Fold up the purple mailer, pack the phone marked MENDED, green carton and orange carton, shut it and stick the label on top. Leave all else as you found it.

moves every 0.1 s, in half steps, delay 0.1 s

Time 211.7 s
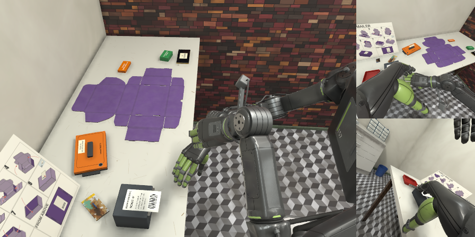C543 R507709401472588462449453428096t515488623i521606624m504606625r487607622l472604602e593695475 L524652393527573563596479483096t515512623i521394624m504394625r487393622l472396602e554657294

L499530411549492476500e600574406
L501534412550492474500e609552411
L502536413550494474500e611534421
L500534413549494476500e605528440
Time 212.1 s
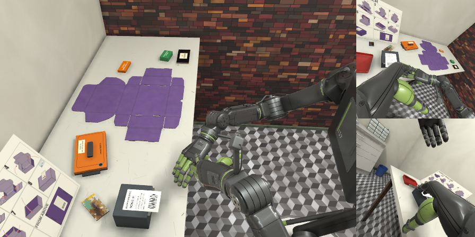C543 R507709400472588462449453428096t515488623i521606624m504606625r487607622l472604602e593695475 L524657377533543584593470479096t515512623i521394624m504394625r487393622l472396602e572668279

L501534415549494476500e596532460
L503536416549494476500e586544481
L504536417547494475500e577560502
L504536417550494474500e568570518
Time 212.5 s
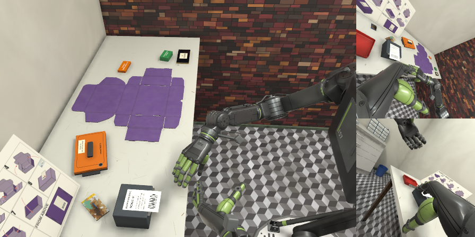C543 R507709400472588462449453428096t515488623i521606624m504606625r487607622l472604602e593695475 L524663358533503594588463471096t515512623i521394624m504394625r487393622l472396602e593675269

L506536419550494474500e562570529
L509536421550494474500e554566535
L509534424552494476500e546558539
L508534428551496477500
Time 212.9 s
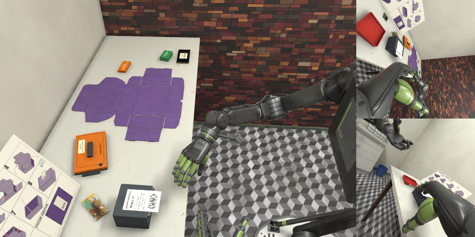C543 R507709400472588462449453428096t515488623i521606624m504606625r487607622l472604602e593695475 L524668339524463590583459462096t515512623i521394624m504394625r487393622l472396602e608689274

L506526443540498481500
L505518460529498488500
L504508480516498493500
hold
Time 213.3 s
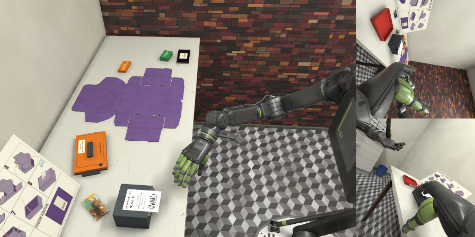C543 R507709400472588462449453428096t515488623i521606624m504606625r487607622l472604602e593695474 L524673325513435575579461453096t515512623i521394624m504394625r487393622l472396602e614697280

L503496503500502500500
hold
hold
hold
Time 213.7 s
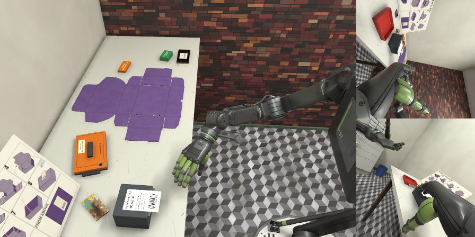C543 R507709400472588462449453428096t515488623i521606624m504606625r487607622l472604602e593695474 L524673324513433574578461451096t515512623i521394624m504394625r487393622l472396602e614697281

L503498503
L505496504
L505496507
hold
hold
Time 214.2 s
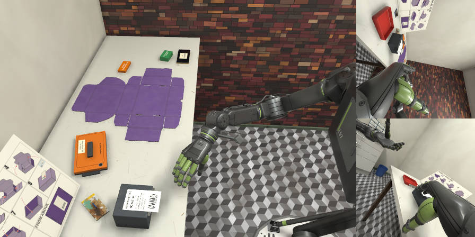C543 R507709400472588462449453428096t515488623i521606624m504606625r487607622l472604602e593695474 L524673324513433574578461451096t515512623i521394624m504394625r487393622l472396602e614697281

hold
Lt503498501i500498499
Lt530479502i501490496m500493499r500498499
Lt556449491i503474485m500482496r499488496l498497498
Lt556421471i505466477m500468489r497480491l494491493
Lt523410454i505471477m500462480r496468480l490485487
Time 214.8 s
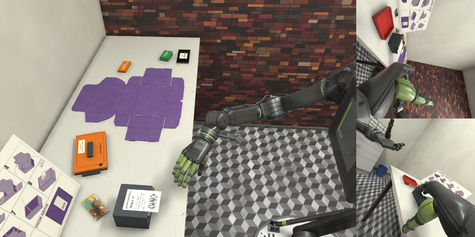C543 R507709400472588462449453428096t515488623i521606624m504606625r487607622l472604602e593695474 L524673324513433574578461451087t557483622i523379617m504382623r487386619l471395602e614697281

Lt491430459m500475485r496475482l490482483
Lt479460476i501494493l493488487
Lt484484492i500498497m501494494r499493493l497494493
Lt492494498l499498497
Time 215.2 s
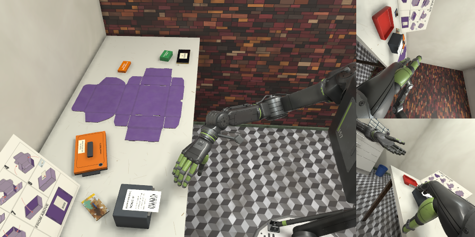C543 R507709400472588462449453428096t515488623i521606624m504606625r487607622l472604602e593695474 L524673324513433574578461451034t565403578i527357599m504351607r483358601l461379588e614697281

Rt504502501i500502499 Lt495497500i500499499
Rt531521502i501510496m500507499r500502499 Lt497498499i500499499
Rt556551491i503526485m500518496r499512496l498504498
Rt556579471i505534477m500532489r497520491l494509493 Li500499498
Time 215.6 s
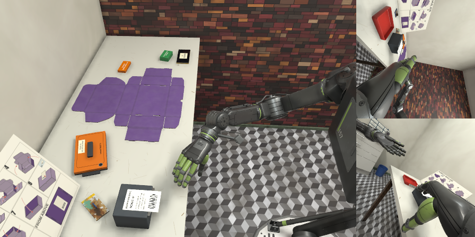C543 R507709400472588462449453428096t523492624i521606624m504607625r487607621l472604602e593695474 L524673324513433574578461451029t556397576i526358600m505347602r483355598l460377585e614697281

Rt522590454i505529477m500537480r496533479l490515487 Lt501500499
Rt491570460m501525485r496525482l490516485
Rt479540476i501506493m501512491l493511488 Lt499500500i500499499
Rt484516491i500502497m500506494r499506493l497506493 Li500499499
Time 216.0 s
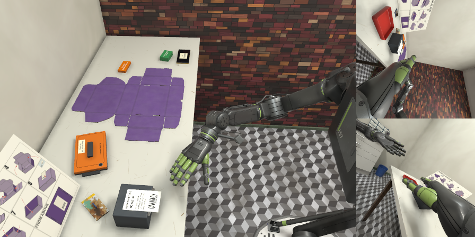C543 R507709400472588462449453428043t574586584i526641600m504647608r484639604l464616593e593695474 L524673324513433574578461451028t557396574i526360601m505347602r483355598l460377585e614697281

Rt490506498l499502497
Ri500501499 Li500498498 B501499500
Ri500501499 Li501497496 B504494499
Rt499501499 L502496501 B508487497
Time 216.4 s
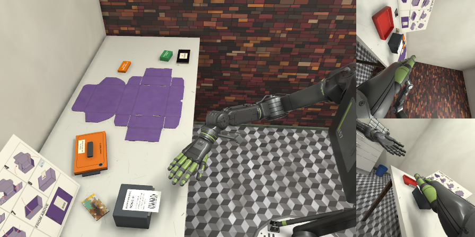C543 R507709401472588462449453428029t557603575i526641600m504653603r483644597l460622586e593695475 L524673324513433574578461451029t555396575i526359600m505347602r483355598l460377585e614697281

Ri500502497 Li500499499 B513479495
Ri500501498 Li500498498 B518472494
Li500499499 B523466493
Ri500500499 Li500499498 B526461491
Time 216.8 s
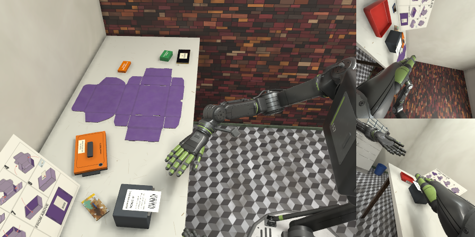C543 R503709414472588462448453429028t556604575i526641601m504653602r483645597l460623586e589695489 L519673337514434573578461450029t555396575i527357598m505347602r483355598l460377585e607697295

Ri500501499 Li500499498 B529456490
Ri500501499 Li500499499 B531451490
Ri501504495 Li500500499 B534447489
B536444488
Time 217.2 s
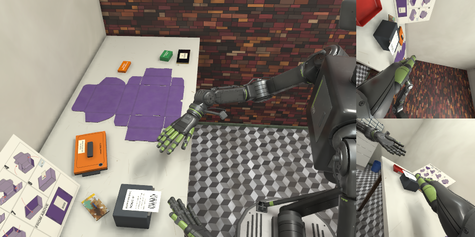C543 R494709440471588463445453431028t556604575i526640601m504653602r483645597l460623586e583695514 L508673363516433573576461448029t555396575i526358599m505347602r483355598l460377585e594697319

Li500499498 B537443487
B537442487
B537442487
B537443488
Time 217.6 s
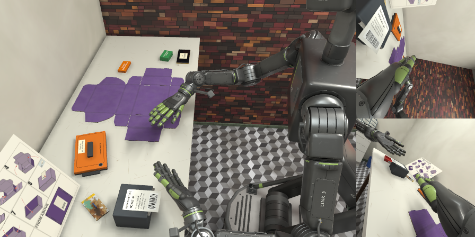C543 R486709470469588464443453433028t556604575i527641601m504653602r483645597l460623586e578695537 L497673393519434572574461445029t555396575i527357597m505347602r483355598l460377585e584697342

B536445488
B534447489
B532451489
B529455490
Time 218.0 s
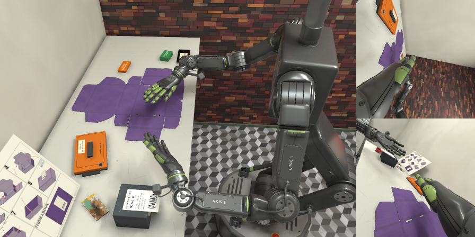C543 R478709503468588465441453435028t556604575i527641601m504653602r483645597l460623586e573695566 L487673425521434572572461442030t555396575i527357597m505347602r483355598l460377585e571697371

B526460491
B522466493
B518473494
B513480495
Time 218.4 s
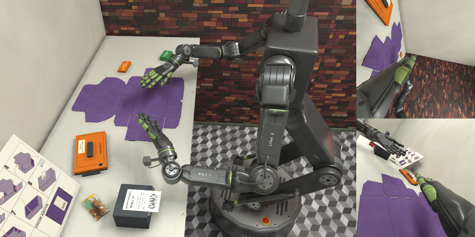C543 R473709527467588466439453437028t556604575i527641601m504653602r483645597l460623586e570695588 L480673450523434571570461441030t555396575i527357597m505347602r483355598l460377585e563697393

B509486497
hold
hold
hold
